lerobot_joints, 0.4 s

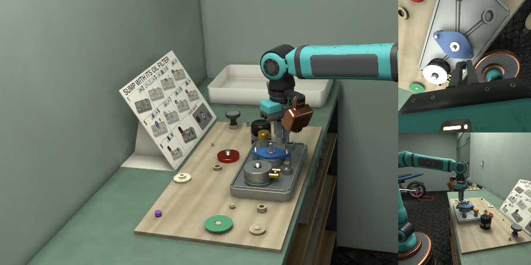R joints 26 -7 104 0 83 -154, 538 -231 128, 1 0 -100, -79 -62 -1, 12. Camera 385 1150 788, 25 -88 -41, -97 -23 -10
{"j1.pos": 26.0, "j2.pos": -6.5, "j3.pos": 103.6, "j4.pos": 0.3, "j5.pos": 82.7, "j6.pos": -154.1, "grip.pos": 11}

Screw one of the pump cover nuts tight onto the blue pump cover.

{"j1.pos": 27.9, "j2.pos": -6.5, "j3.pos": 105.6, "j4.pos": 0.3, "j5.pos": 80.8, "j6.pos": -160.0, "grip.pos": 0}
